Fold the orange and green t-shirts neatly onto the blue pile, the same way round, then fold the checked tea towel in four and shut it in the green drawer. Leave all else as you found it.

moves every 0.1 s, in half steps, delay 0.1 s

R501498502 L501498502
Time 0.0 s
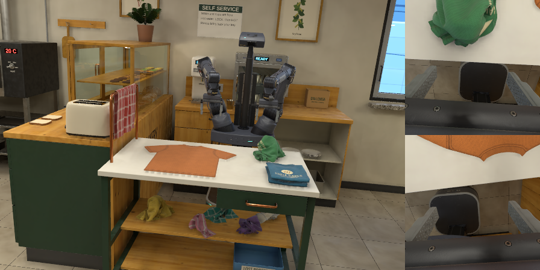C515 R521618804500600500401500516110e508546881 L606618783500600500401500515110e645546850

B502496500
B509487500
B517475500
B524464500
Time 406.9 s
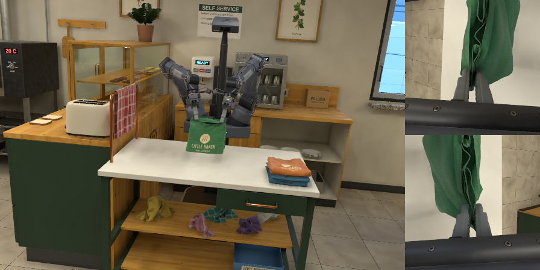C515 R498609721517586452492453412008e450547817 L532609717475586456508547588008e585533807

hold
hold
hold
hold
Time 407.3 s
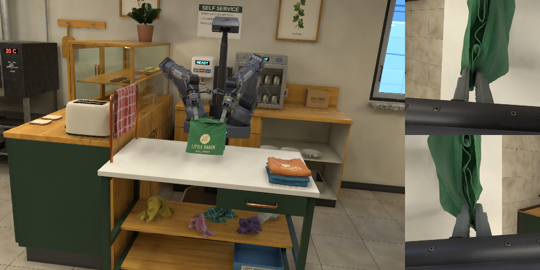C515 R498609721517586452492453412008e450547817 L532610717475586456508547588008e585533806

hold
hold
hold
hold
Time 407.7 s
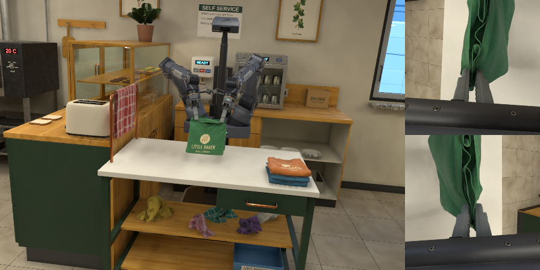C515 R498609721517586452492453412008e450547817 L532610717475586456508547588008e585533806

hold
hold
hold
hold
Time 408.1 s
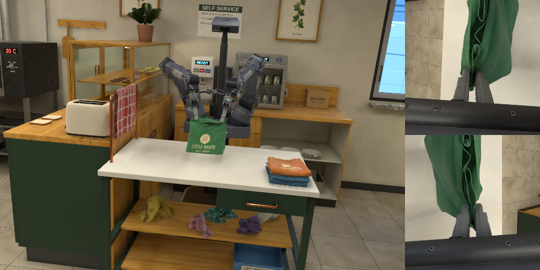C515 R498609721517586452492453412008e450547817 L532610717475586456508547588008e585533806

hold
hold
hold
R501492502e501494498 L499492502e497496497
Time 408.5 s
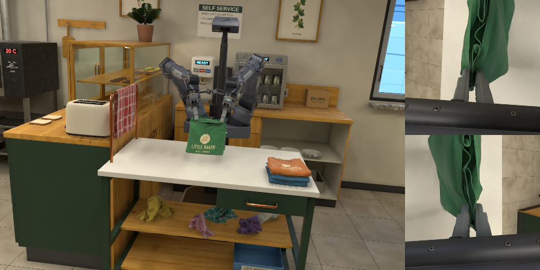C515 R498609721517586452492453412008e450547817 L532610717475586456508547588008e585533806

R501478502e501480498 L499478502e497482497
R501460502e501466498 L501462502e499466498
R499450502e501458498 L501450502e498460499
R499446502e502458499 L501446502e498458499
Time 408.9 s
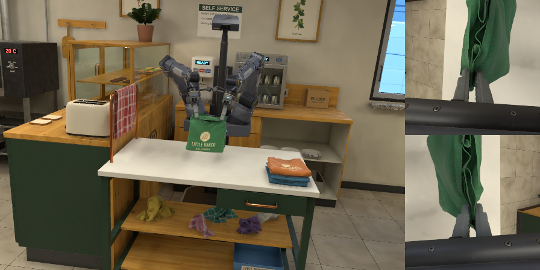C515 R498603721517586452492453412008e450540817 L532604717475586456508547588008e585526807

R499452502e501460498 L501450502e499462498
R501456502e501462498 L502456501e499462496
R501460502e501462496 L502460501e497462495
R501470502e499466496 L501472502e496464493
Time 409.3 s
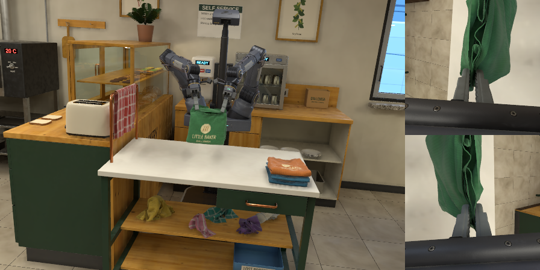C515 R498593721516586452492453412008e450531817 L532593717475586456508547588008e585517807

Re499480496 Le498480493
L501496502
R499500502
hold
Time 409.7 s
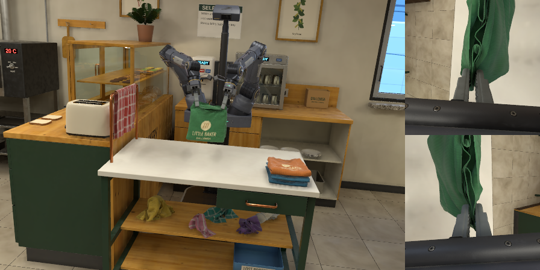C515 R498591721517586452492453412008e450528817 L532591717475586456508547588008e585514806

L499496502
hold
B500504500
B500514500
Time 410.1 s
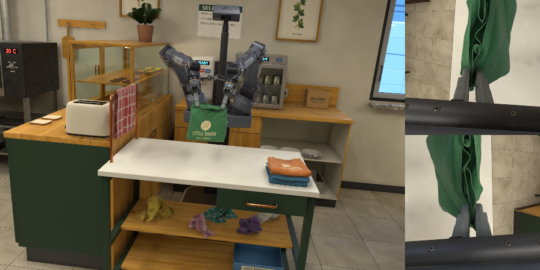C515 R498591721517586452492453412008e450528817 L532591717475586456508547588008e585514806

B500527500
B501538500
B501548499
B501556499
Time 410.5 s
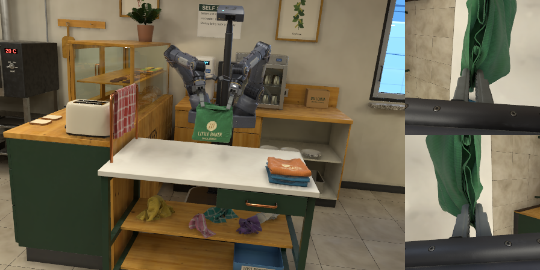C515 R508591720517586452492453412008e460528815 L542591716475586456508547588008e595514805

B501561499
B501563500
B500564500
B500559500
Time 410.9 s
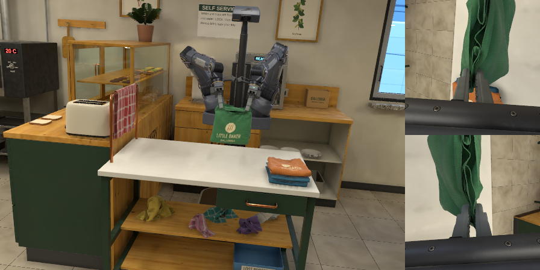C515 R533591716516586452492453412008e485528811 L567591712475586456509547588008e621514801

B501556499
B501547499
B501538500
B500527500
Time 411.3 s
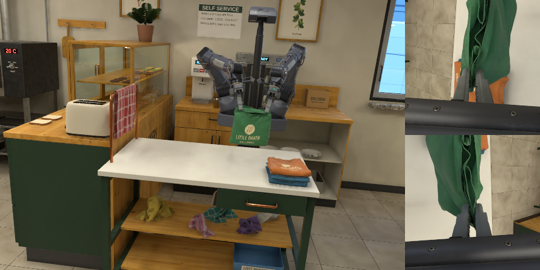C515 R558591712516586452492453412008e509528808 L591591708474586456509547588008e644514797

B500513500
hold
B500501500
hold
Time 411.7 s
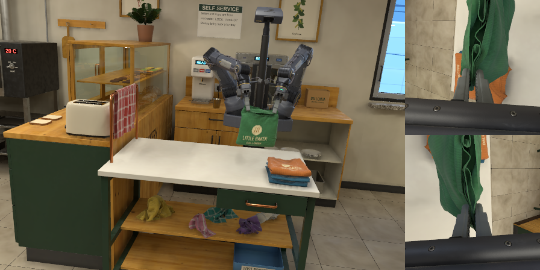C515 R565591711516586452492453412008e516528807 L598591707475586456509547588008e652514796

B500503500
B500504500
B500505500
B500505500
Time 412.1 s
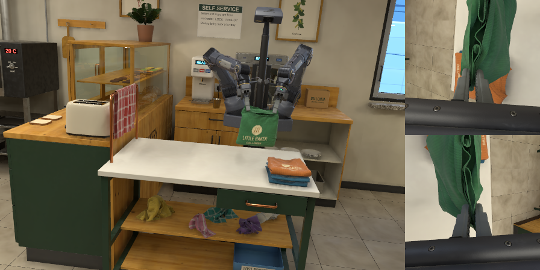C515 R565591711516586452492453412008e517528807 L599591707475586456509547588008e653514796

B500506500
B500507500
B500508500
B500508500
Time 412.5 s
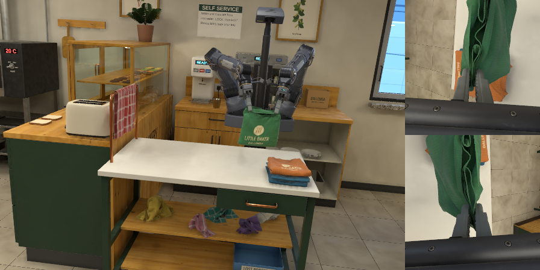C515 R568591711516586452492453412008e520528807 L601591706475586456509547588008e655514796

B500509500
B501509500
B501510500
B500510500
